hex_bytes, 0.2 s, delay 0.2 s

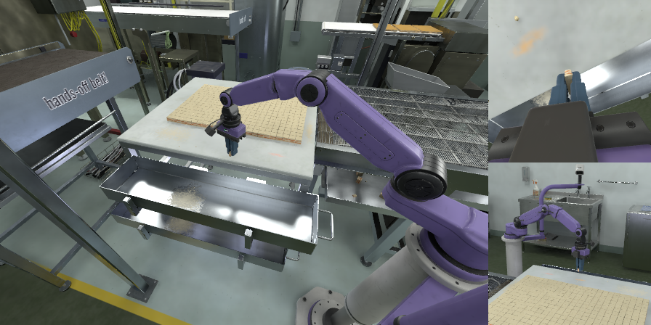R -46 493 598, 0 100 0, 81 0 -59, 9. Camera 1432, 0 68 73, 100 0 0

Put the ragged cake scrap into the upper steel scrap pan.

8007FF7F6800800800E6B
